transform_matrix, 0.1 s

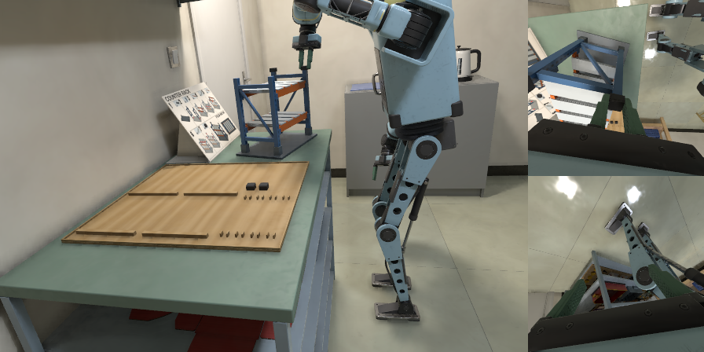R 29 -335 513, 17 52 -83, -77 60 22, 110. L 377 -10 1153, 10 32 -94, -95 31 0, 24. Base. Camera 196 1519 1271, 24 -90 -36, -97 -22 -10
right matrix: -0.620 -0.766 0.172 0.029 -0.601 0.604 0.523 -0.335 -0.505 0.221 -0.835 0.513; gripper: 0.110
left matrix: -0.291 -0.951 0.101 0.377 -0.894 0.308 0.325 -0.010 -0.340 0.004 -0.940 1.153; gripper: 0.024
base: 0.000 0.000 0.000

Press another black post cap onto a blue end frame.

right matrix: -0.620 -0.765 0.171 0.028 -0.601 0.604 0.523 -0.335 -0.504 0.221 -0.835 0.513
left matrix: -0.291 -0.951 0.101 0.377 -0.894 0.308 0.325 -0.010 -0.340 0.004 -0.940 1.155; gripper: 0.037
